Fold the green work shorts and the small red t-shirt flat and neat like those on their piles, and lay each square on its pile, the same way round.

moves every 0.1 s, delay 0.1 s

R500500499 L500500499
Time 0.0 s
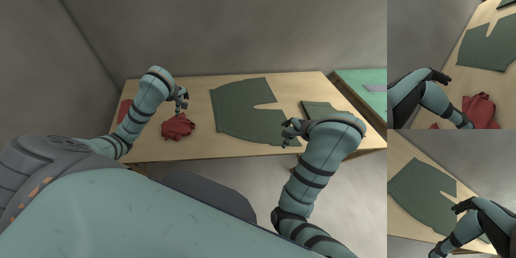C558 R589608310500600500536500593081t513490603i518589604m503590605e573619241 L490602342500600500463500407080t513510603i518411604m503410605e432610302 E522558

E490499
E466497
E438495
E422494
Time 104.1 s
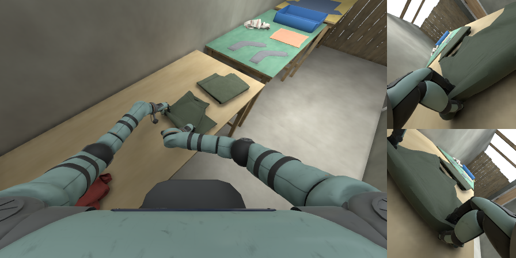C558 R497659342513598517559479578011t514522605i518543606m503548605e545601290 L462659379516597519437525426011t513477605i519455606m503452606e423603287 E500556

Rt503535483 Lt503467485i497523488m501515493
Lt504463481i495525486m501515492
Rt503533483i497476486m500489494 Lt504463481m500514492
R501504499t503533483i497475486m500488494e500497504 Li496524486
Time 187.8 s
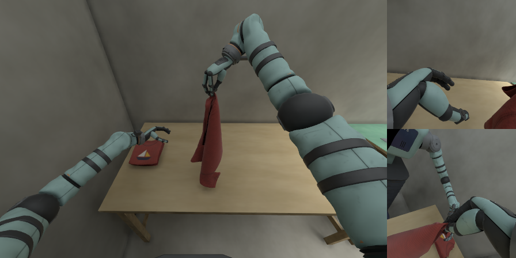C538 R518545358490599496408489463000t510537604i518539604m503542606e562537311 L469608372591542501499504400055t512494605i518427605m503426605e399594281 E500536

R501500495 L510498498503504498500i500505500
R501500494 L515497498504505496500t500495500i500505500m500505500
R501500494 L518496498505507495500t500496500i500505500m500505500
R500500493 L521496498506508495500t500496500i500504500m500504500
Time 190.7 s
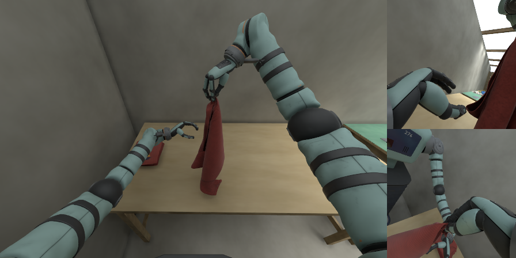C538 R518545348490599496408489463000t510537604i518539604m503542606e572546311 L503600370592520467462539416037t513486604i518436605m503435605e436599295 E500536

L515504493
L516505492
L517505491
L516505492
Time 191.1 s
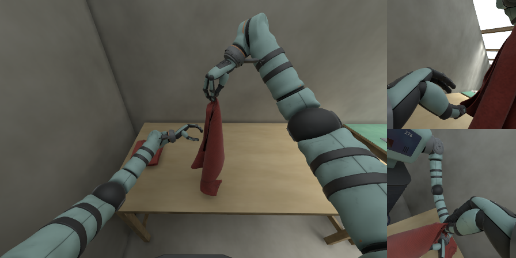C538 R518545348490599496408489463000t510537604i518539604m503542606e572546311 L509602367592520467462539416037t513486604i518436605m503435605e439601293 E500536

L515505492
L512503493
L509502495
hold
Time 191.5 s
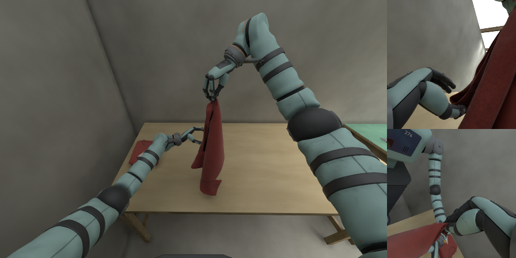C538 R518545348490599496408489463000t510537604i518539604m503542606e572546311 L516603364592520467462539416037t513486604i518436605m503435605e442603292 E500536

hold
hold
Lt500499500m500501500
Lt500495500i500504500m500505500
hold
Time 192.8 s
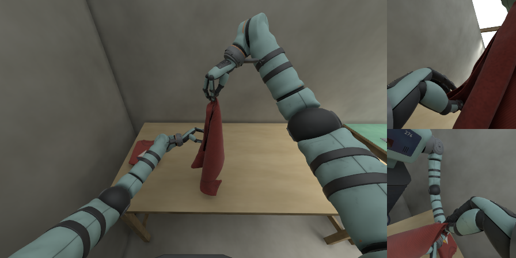C538 R518545348490599496408489463000t510537604i518539604m503542606e572546311 L517604364592520467462539416015t513475604i518446605m503449606e442603292 E500536

Lt499496500i500505500m500506500
Lt500496500i500505500m500506500
Lt500495500i500505500m500506500
Lt500495500i500505500m500506500
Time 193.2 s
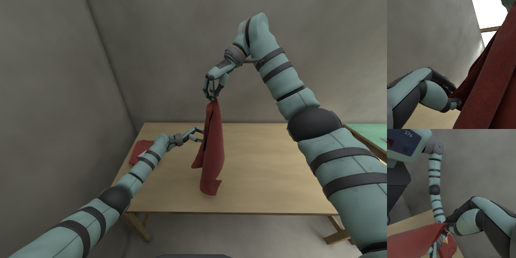C538 R518545348490599496408489463000t510537604i518539604m503542606e572546311 L517604364592520467462539416004t513471605i518452605m503456606e442603292 E500536

Lt500495500i500505500m500506499
Lt500494500i500506500
Lt500493500i500506499
Lt500496499
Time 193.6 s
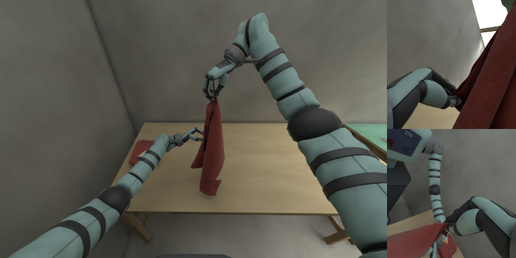C538 R518545348490599496408489463000t510537604i518539604m503542606e572546311 L517604364592520467462539416000t513468606i518455606m503459606e442603292 E500536

Lt501481492i498512495m501508496
Lt503466484i497521489m502512493
Lt505458477i496526485m502514491
hold
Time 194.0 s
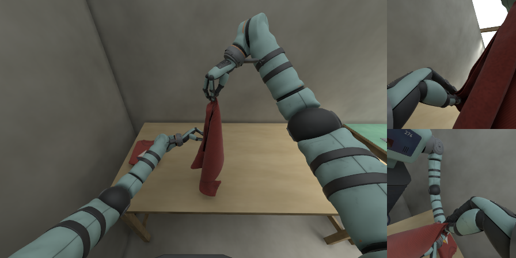C538 R518545348490599496408489463000t510537604i518539604m503542606e572546311 L517604364592520467462539416000t513467606i518457606m502461606e442603292 E500536

hold
hold
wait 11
R502500498500502500500e499504501 L497499500501499502500
R505500498500504501500 L493497501502498504500
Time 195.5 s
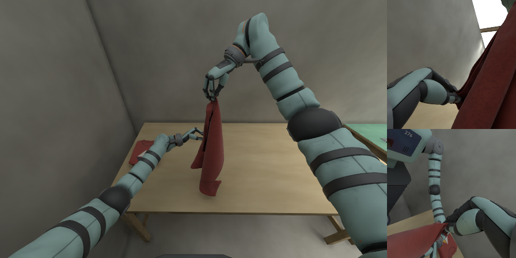C538 R518545348490599496408489463000t510537604i518539604m503542606e572546311 L517604364592521468462539416000t514466606i519456606m504461606e442603292 E500536

R508500499500506502500 L489495501503497506500
R510500499499508502500 L487493501504497508500
R512500499499509502500 L485491501505496509500e476494502
R513501499500510503500 L485490501505495510500
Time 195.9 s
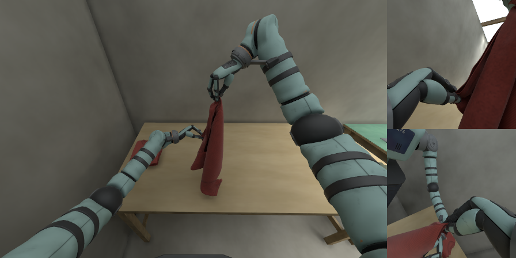C538 R522545349487599497404487474000t510537604i518539604m503542606e575550310 L512602365591532473462539416000t514466606i519456606m504461606e436603291 E500536

R513501499500510503500 L485489500505495510500
R513502500499510502500 L486487499505496509500
R513502500499510502500 L487487499505496510500
R513501499499510503500 L487486499505495510500
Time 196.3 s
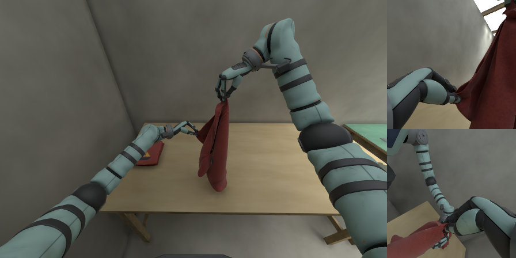C538 R528546349483598498402483489000t510537604i518539605m503542606e582555309 L505597366586547483462540416000t514466606i519456606m504461606e425600292 E500536

R513501500500510503500 L489485498506495510500
R513503500500510502500 L490485497506496510500
R513503500500510502500 L491484497505496510500
R514504500501511502500 L491482496505495511500
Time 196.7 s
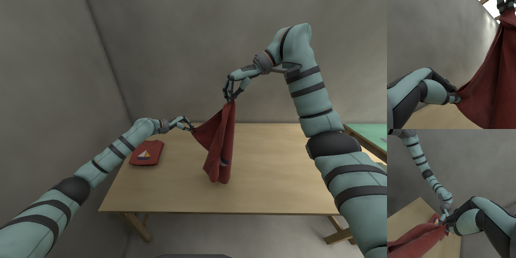C538 R533547350479598501402479504000t510537604i518539605m503542606e588560306 L500591366579561494462541417000t514466606i519456606m504461606e415593293 E500536

R514505500501511502500 L491481494505495511500
R514506500500511502500e509515493 L492480492505495511500m501513492
R513507500500510502500 L493479491506495511500
R513508501501510502500 L493478490506495511500
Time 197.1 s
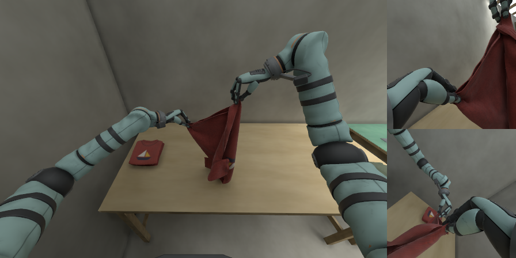C538 R539549351476597506405475521000t510537604i518540605m503542606e594565303 L496583364567574505462541417000t514465606i519456606m504461606e407583294 E500536

R514509501501511502500 L494476489505495511500
R514509501500511502500 L494475488505495511500
R514510501500510502500 L495475487505495511500
R514511501501510501500 L495474487505495511500
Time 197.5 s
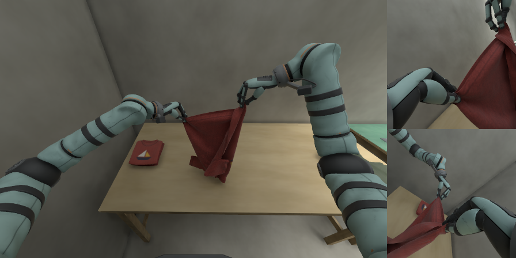C538 R546553352474596510411472536000t510537604i518540605m503542606e598572299 L493572360553583517462541417000t513465606i519456606m504461605e402573295 E500536

R513510501501510501500 L496474487505496510500
R512510500500509502500 L497476487505496509500
R510508500500508501500 L498481488504497507500
R507506500501505500500 L499486491502498506500
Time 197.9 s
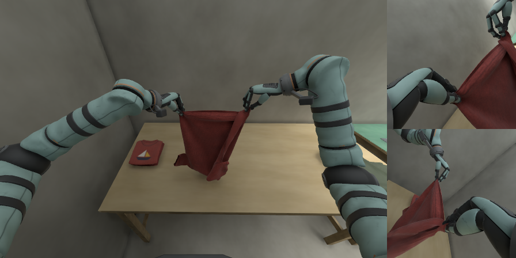C538 R551558353474595515418470548000t510537604i518540605m503542606e602578295 L491562355539588527461542418000t513465606i519456606m504462605e401562297 E500536

R503503500500503500500 L499492495
R501501499500501500500e497503501
hold
hold
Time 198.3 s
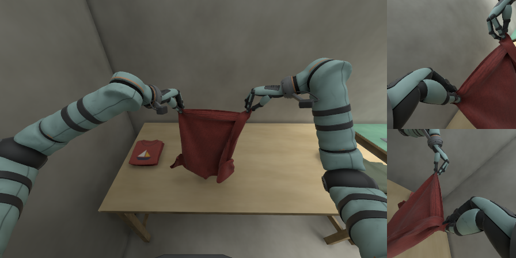C538 R553559353474595516419469551000t510537604i518540605m503542606e602580294 L490559354535589528461541418000t514465606i519456606m504462605e401558298 E500536

L500500499501500500500
hold
L499500498
hold
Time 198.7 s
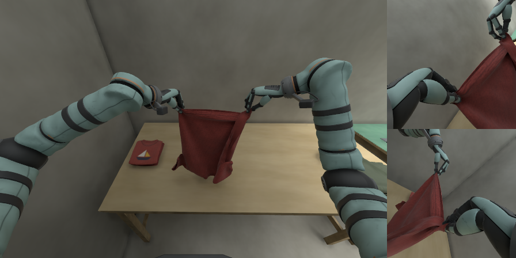C538 R553559353474595516419469551000t510537604i518540605m503542606e602580294 L490559354535589529461542418000t514465606i519456606m504462605e401558298 E500536

hold
hold
hold
hold
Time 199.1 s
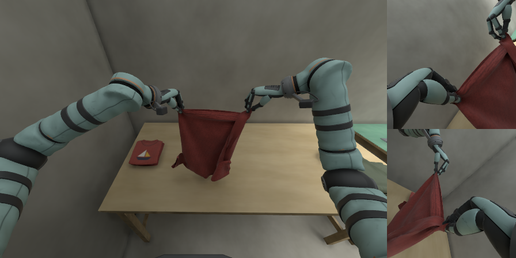C538 R553559353474595516419469551000t510537604i518540605m503542606e602580294 L490559354535589529461542418000t514465606i519456606m504462605e401558298 E500536

hold
hold
hold
hold
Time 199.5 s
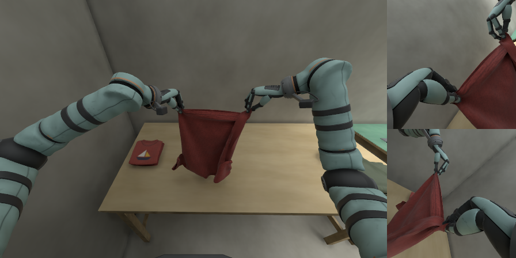C538 R553559353474595516419469551000t510537604i518540605m503542606e602580294 L490559354535589529461542418000t514465606i519456606m504462605e401558298 E500536

hold
hold
hold
hold
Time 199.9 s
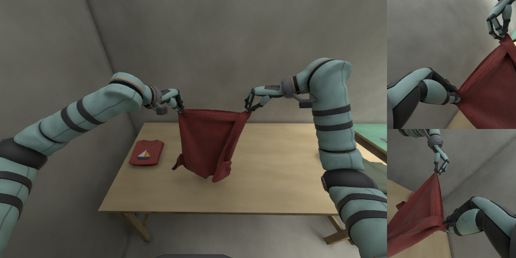C538 R553559353474595516419469551000t510537604i518540605m503542606e602580294 L490559354535589529461542418000t514465606i519456606m504462605e401558298 E500536

hold
hold
hold
hold
hold
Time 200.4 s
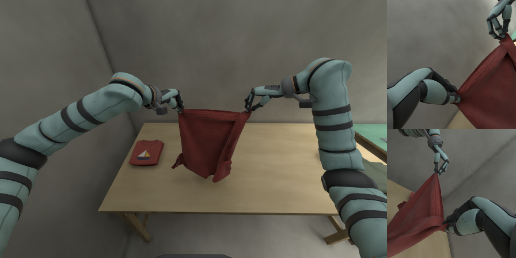C538 R553559353474595516419469551000t510537604i518540605m503542606e602580294 L490559354535589529461542418000t514465606i519456606m504462605e401558298 E500536

hold
hold
hold
hold
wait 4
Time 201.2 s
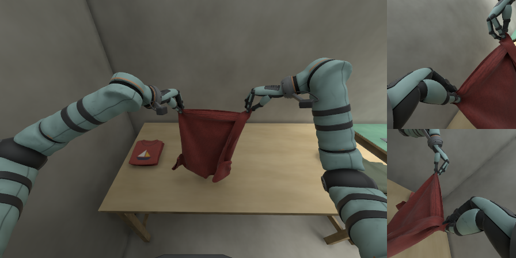C538 R553559353474595516419469551000t510537604i518540605m503542606e602580294 L490559354535589529461542418000t514465606i519456606m504462605e401558298 E500536

hold
R500500497500498500500 L500500496499500500500
R500500494500495499500 L500500493
R500500491499492498500 L500500489499501501500
R500500488499490497500 L499500487498501502500
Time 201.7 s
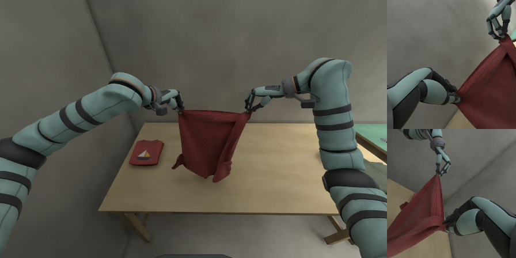C538 R552559352474595515416470546000t510537604i518540605m503542606e602580294 L490559352534590528461541418000t514465606i519456606m504462605e401558298 E500536

R500500487499489497500 L499500485498501501500
R500500486499488498500 L499500484498502501500
R500500485499487498500 L500500484498502501500
R500500485499487497500 L500500485498502501500
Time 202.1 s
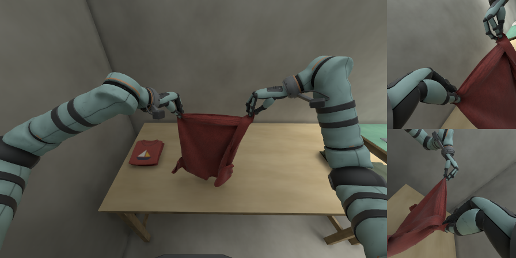C538 R553559346475597509409474531000t510537604i518540605m503542606e604577294 L490559345533591525458538417000t514465606i519456606m504462605e399556297 E500536

R500500485499487497500 L499500485498502502500
R499500485499487497500 L499500484498501502500
R499501484500488497500 L500501484497500501500
R500501484502488497500e502498499 L500501484497500501500
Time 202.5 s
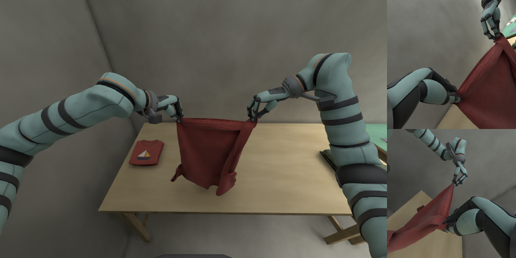C538 R552559340479598503403478513000t510537604i518539605m503542606e607574293 L490559339532592521456534417000t514465606i519456606m504462605e398554295 E500536

R500501483503488497500 L500501484498500501500
R499502483504488496500 L500502484498500501500
R499502483505488496500 L499502484498500502500
R500502482505488497500 L499502484
